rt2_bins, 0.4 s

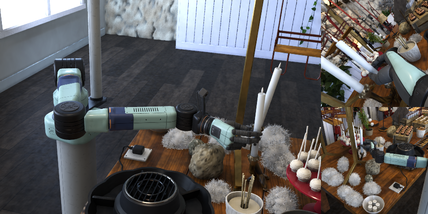R 134 784 195, -43 90 -9, 90 43 5, 14, tips 20 34 124, 24 63 126, 8 63 125, -10 43 56, -22 42 51. Camera 1235 935 747, -84 -36 -41, -41 91 4

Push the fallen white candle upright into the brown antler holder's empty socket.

0 129 131 127 120 128 127 254 128 127 129 128 128 128 128 128 128 128 128 128 128 128 128
